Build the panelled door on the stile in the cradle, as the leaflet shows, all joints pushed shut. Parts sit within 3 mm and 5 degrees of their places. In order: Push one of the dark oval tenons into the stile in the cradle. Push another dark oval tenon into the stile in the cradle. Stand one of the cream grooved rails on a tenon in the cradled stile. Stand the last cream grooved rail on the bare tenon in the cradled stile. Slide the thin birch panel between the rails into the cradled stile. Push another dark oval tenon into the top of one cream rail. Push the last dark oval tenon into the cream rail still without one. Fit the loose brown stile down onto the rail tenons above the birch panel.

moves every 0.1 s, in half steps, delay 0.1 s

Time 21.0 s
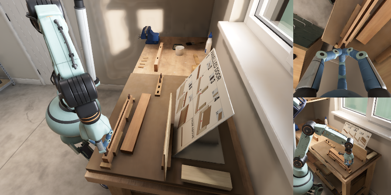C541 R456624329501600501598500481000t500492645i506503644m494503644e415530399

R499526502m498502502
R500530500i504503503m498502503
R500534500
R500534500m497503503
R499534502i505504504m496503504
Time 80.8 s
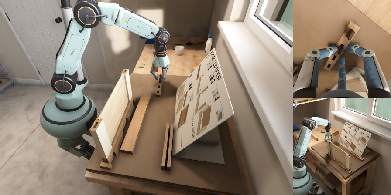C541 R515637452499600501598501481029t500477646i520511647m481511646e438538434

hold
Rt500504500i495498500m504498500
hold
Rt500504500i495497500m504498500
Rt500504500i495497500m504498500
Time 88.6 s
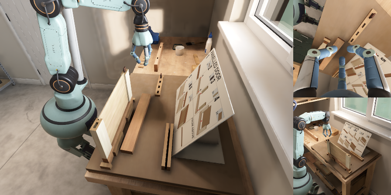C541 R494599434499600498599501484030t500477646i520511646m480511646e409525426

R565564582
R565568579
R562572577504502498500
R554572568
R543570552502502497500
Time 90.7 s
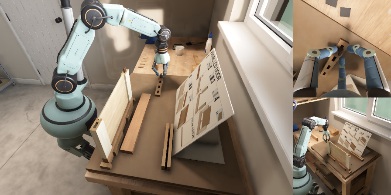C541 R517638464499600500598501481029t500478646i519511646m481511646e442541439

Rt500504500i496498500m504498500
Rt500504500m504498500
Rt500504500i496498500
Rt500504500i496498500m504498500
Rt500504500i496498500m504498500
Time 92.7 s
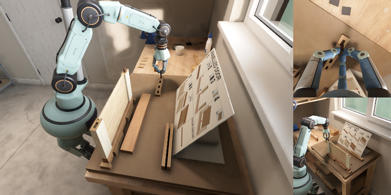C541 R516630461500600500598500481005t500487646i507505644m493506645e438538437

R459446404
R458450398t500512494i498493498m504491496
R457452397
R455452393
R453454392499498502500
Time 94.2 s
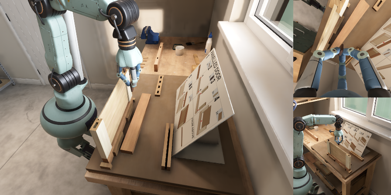C541 R480592376499600500599501484005t500486647i507505644m492505645e407525422

R454464390
R453466389498498503500
R453468389
R455472393
R458482405
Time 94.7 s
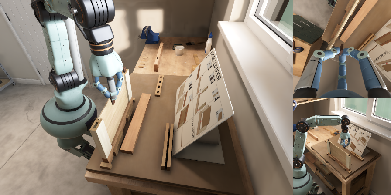C541 R468582347498600500599502485005t500486647i507505644m492505645e412527413

R464494423
R473512451
R483524474
R490518490
hold
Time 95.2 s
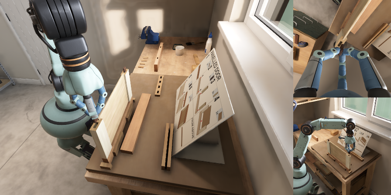C541 R459582329498600499599502485005t500486647i507505644m492505645e415531403

hold
hold
R500504500500504500500
R498506499502508501500
R497506500503510502500
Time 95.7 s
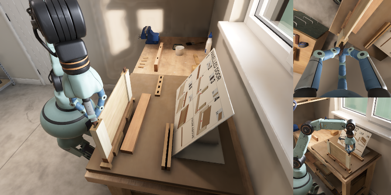C541 R458583328498600499599502483005t500486647i507505644m492505645e415531403

R497506500504510501500
R500508500503506500500
R500510500
R500514500
R500516500
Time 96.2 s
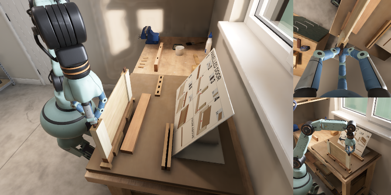C541 R458586328497600502597503477005t500486647i507505644m492505645e415531402

R500510500
hold
R500500500
hold
R500502500
R500508500
R500516500
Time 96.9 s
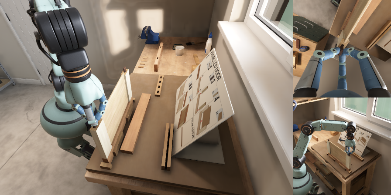C541 R458588328497600502597503478005t500486647i507505644m492505645e415531402

R500518500
R500516500t500511495i500496499m503495498
R500508500t500504498i500498499m501498499
Rt500499500i501500500m499500500
R500502500t500496500i503501500m497501500
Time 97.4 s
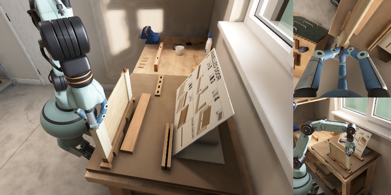C541 R458591329497600502597503478005t500486647i507505644m492505645e415531402

Rt500495500i505502500m495502500
Rt500493500i510505502m491504501
Rt500496500
hold
Ri503501501m497502501
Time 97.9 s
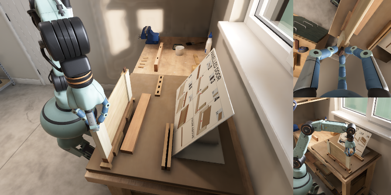C541 R458591329497600502597503478022t500478647i515509646m485509645e415531402

hold
hold
R502476501500502500500
R507454501502506501500t500507500i495497500m504497500
R521456499504510501500t500504499i498499499m501499499
R540472498507514501500t500505497i493496497m506496497
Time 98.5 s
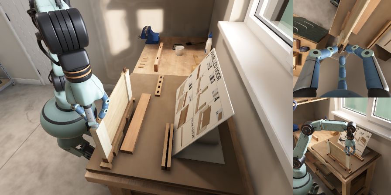C541 R458586329497600502597504476024t500480647i517510647m483510646e415531402

R562494496510520503500t500505500i496498500m504498500
R577518497512524504500t500503501i498499501m504498501
R568548498512524504500i499499502m501500502
R551572500512526504500t500504501i497498501m503498501
R523594500512528504500t500502499i498499499m501499499
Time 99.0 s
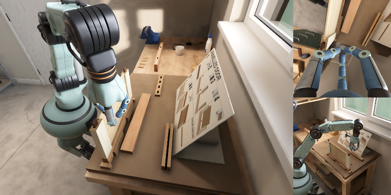C541 R474588328494599512591510459012t500486647i512507647m488507646e426541389

R502612501513532506500t500507497i492496496m508495496
R486620502515534507500t500503499i497498499m503498499
R482620501515532510500t500505498i493496497m507496497
R482608501513528510500t500507497i490494495m509495495
R487596500511524509500t500500501i499500500m501500500
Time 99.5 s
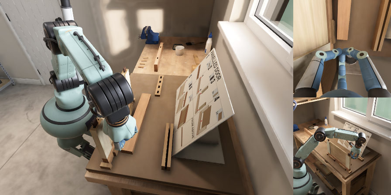C541 R475617329493596527573523436001t500492645i507504645m492504645e429547383

R493572499506516505500t500498502i503502502m498502502
R497550500503508502500t500498501
R499526502m499501501
hold
hold
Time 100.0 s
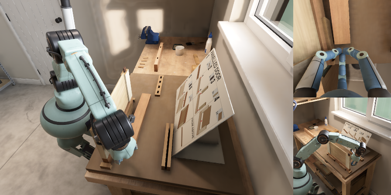C541 R473635330492594533563531429004t500490647i509505647m492505646e431551379

hold
R500518500502502501500
R499536502
R501536506
R503524512
R506512528
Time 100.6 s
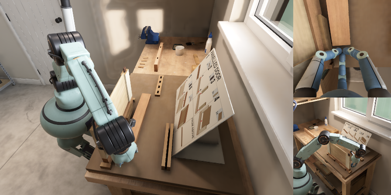C541 R473641330492594534562531428004t500490646i509505647m492505646e432553378

R507502539
R509500550
R509500556t500499501
R511500557
R511498557t500498501
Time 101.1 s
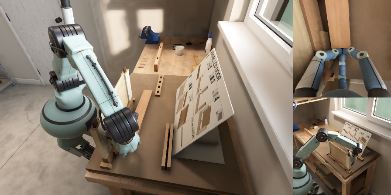C541 R475642341492594534562531428003t500491646i509505647m492505646e432548384

R509498556501500498500
R509498556
R509500556
R510500559t500498500
R509500556
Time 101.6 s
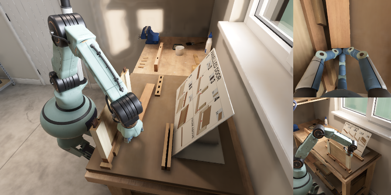C541 R477642357493594534563531428004t500490647i509505647m492505646e431542393

R509498556
R510498551
R508500545t500499501
R505500527
hold
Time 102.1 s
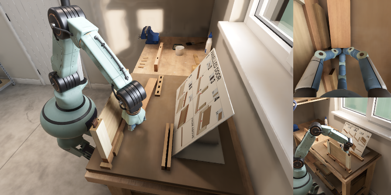C541 R480642371492594534563531428005t500489646i509505647m492505646e430538401

hold
hold
R499476494t500501500
R499454492t500495499i505503500m494503500
R509444495t500483499i516509500m484509500
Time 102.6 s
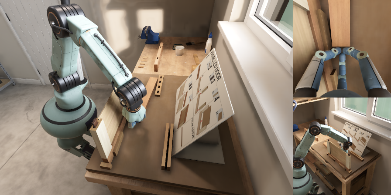C541 R480639371493594534563531428005t500489647i509505647m491505646e429537402

R527446501t500472500i525514500m475514500
R554462515t500468500i529517500m471517500
R575478528501494498500
R568488536499466489500
R548492536499436476500
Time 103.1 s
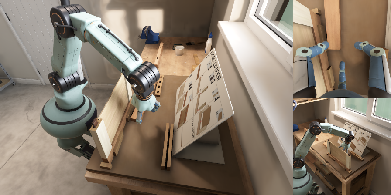C541 R492628375492594534567530432076t500453647i539523647m461523647e431538403

R534492534498418470500i502501500
R525492533498410468500
R520492536496406469500
R516492538497406472500
R513490538495404473500
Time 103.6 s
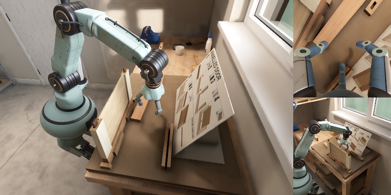C541 R500626385494596526600505503082t500451647i542525647m458525646e432537408

R510490539496404476500
R507490539496406476500
R507492539496404479500
R506490541495404481500
R506490541494404482500
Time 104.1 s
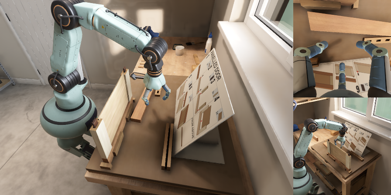C541 R503624395496598517558488581082t500451647i542525647m458525646e429534414

R505490539492404484500
R505492539494404485500
R505490539494404488500
R503492541493402489500
R501492541492402491500
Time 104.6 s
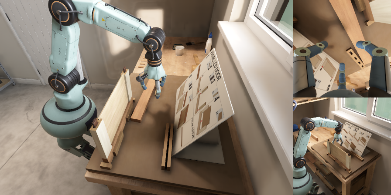C541 R504621406498600509470491595082t500451647i542525647m458525646e425531420

R496492540493402492500
R493496538492404494500
R486500534492414497500
R471506530494438498500
R456516527497464498500
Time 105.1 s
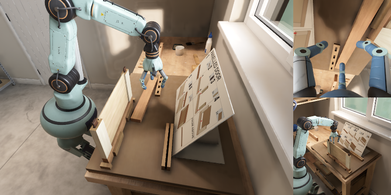C541 R502620416500600501408499538082t500451647i542525647m458525646e421529424

R454534520500486500500
R460550512
R478556505
R492546501500500500500
R498526499
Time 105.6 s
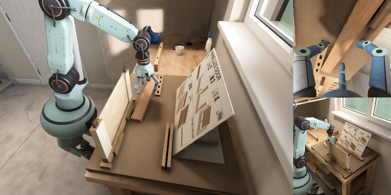C541 R493631420500600500404500529082t500451647i542525647m458525646e415527425

hold
R500500500
hold
R499502502
R490506503
R482512504
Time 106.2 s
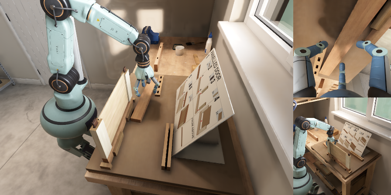C541 R492634420500600500404500529082t500451647i542525647m458525646e417527425

R485522503
R494530501
R500534500
R502530501
R500518500
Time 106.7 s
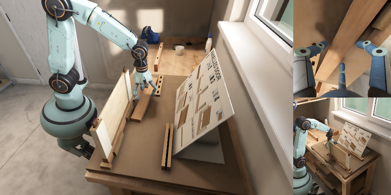C541 R490641420500600500404500529082t500451647i542525647m458525646e418528425

hold
hold
Rt500506500i495497500m505497500
Rt500512500i490494500m510494500
Rt500512500i490494500m510494500
Rt500512500i490494500m510494500
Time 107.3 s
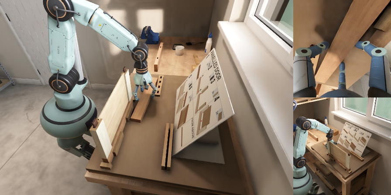C541 R490642420500600500404500529072t500456647i538522647m462522646e419528425

Rt500499500i501500500m510493500
Rt500504499i497497499m502497500
Rt500510497i491492497m506493498
Rt500517496i484489495m510491496
Rt500517496i485489495m512489495
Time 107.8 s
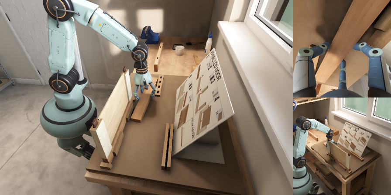C541 R490642420500600500404500529062t500458647i532520647m469520647e419528425

Rt500517496i490489496
Rt500516496i495489497m507489496
Ri497488497m505488497
hold
R500496500i491490496m509491496
R500476500
R502454501
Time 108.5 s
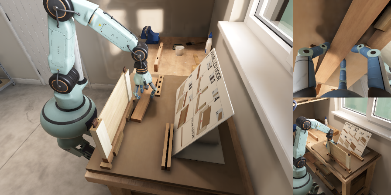C541 R490642420500600500404500529054t500458647i525519645m474519645e419528425

R510440500498500493500
R524438499498500486500
R548454500500498487500
R570468502500498487500
R569466509500496484500
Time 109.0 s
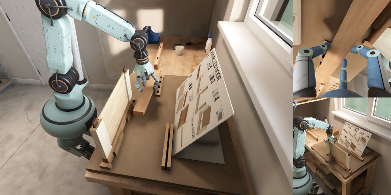C541 R496628420507600500404507528051t500459647i523519645m477519644e414526425

R555452518499498482500
R531442525498514473500
R516442528499534466500
R506448525504552460500
R502458520513560454500
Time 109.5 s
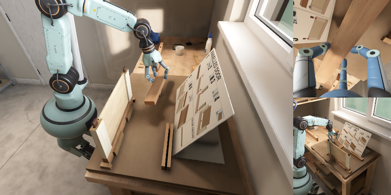C541 R509616425528596496411527538051t500459647i522519644m477519644e410525426

R499462517524562453500
R498462516534558453500
R499462517545552456500
R501462518555550457500
R500464516561546461500i495490497m504490498
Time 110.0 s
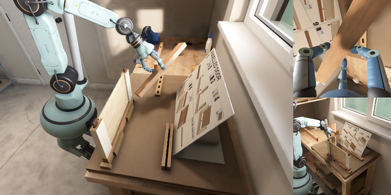C541 R511605430562578493461538584051t500459647i522519644m478519644e392522425

R500464516568542465500
R502462517572538467500
R502460517572534470500
R502462517575530473500
R502462517580526476500
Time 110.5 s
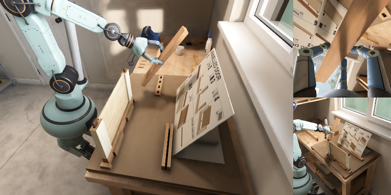C541 R512594435584554507503483598051t500458647i522519644m478519644e381522424

R504462518583520479500
R502462520583516482500
R504462518586512484500
R505462517587506490500
R508464516587496497500
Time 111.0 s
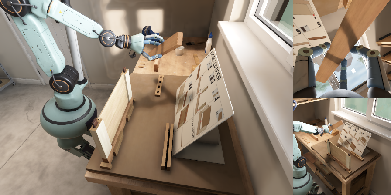C541 R513582440594526521511417555051t500458647i522519644m478519644e378522426

R512464517587488503500
R519470518585482511500
R525476517585478518500
R532486515581474526500
R534496512575470534500
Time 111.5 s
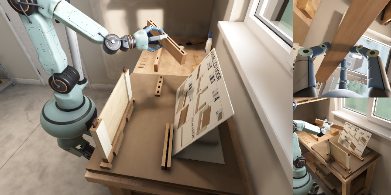C541 R517573446590506544517404479050t500458647i522518644m478519644e388522428

R535504507570468540500
R536510506568466546500
R535514504561464548500
R532516502556464552500
R532516502548462556500i497491498m504490497
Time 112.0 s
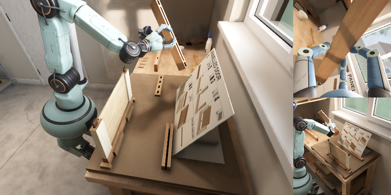C541 R526574449570501571561449440050t500458647i522518644m478519644e411526423

R536520503539462554500
R559540506524472537500i495491497m505492497
R580558512514482518500
R574570513507490508500
R555572508503496505500
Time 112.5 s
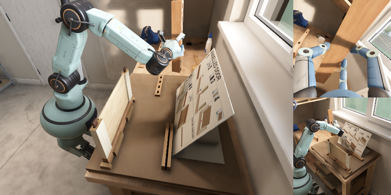C541 R539584451546500589589496454050t500458647i521519644m478519644e438539416

R528560504502500504500
R509546502
R500524500502502501500
hold
hold
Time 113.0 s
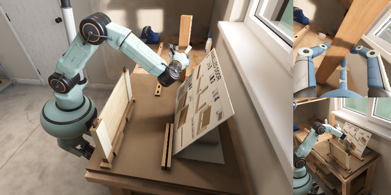C541 R547599452544500590590500456050t500458647i521519644m478519644e450549414

R500498500
R500500500
R500508500500496500500i497490498m504491498
R500516500498494499500
R503516500
R500512500
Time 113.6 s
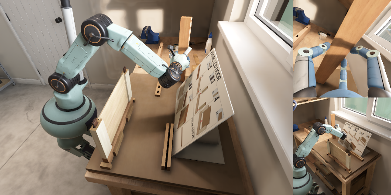C541 R547600452542500591591499458050t500458647i521519644m478519644e451550413

R500510500
R500510500
hold
Rt500513497i496494498m503494498
R500502500500500500500t500504499i499497499m501498499
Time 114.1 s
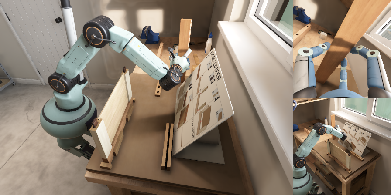C541 R547603452542500591591499458051t500458647i521520644m479519644e452552413

Rt500499500i501500500m499500500
Rt500497500i503501500m497501500
Rt500495500i504502500m495502500
Rt500484500i523509502m476509502
Rt500483500i526510502m473510502
Rt500491500i521507502m479507502
Rt500500499
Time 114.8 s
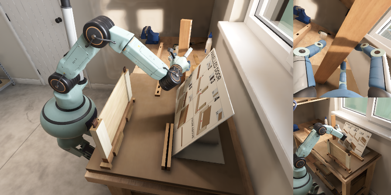C541 R547603452542500591591499458086t500443647i539527646m460526646e452552413

Ri504500500
R500500500500502500500
R500500503500510500500
R499498504500522500500
R498498503502536501500
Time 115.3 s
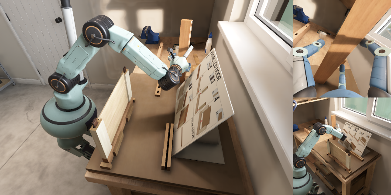C541 R547603452545500589589499455099t500443646i550529647m451529647e451551413

R495498503502546501500
R490498503500552500500
R489498501500552500500
R488500503502554501500
R486500504502556501500
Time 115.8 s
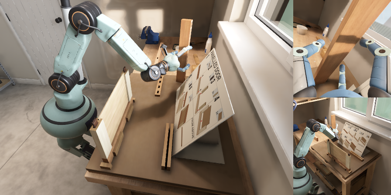C541 R547603452578500563563500422099t500443646i550529647m451529647e439539421

R486498504500554500500
R486498504500554500500
R487498507502556501500
R487498510503558500500t500507501i495497500m505497500
R488500516501558498500t500513501i490494500m510494500
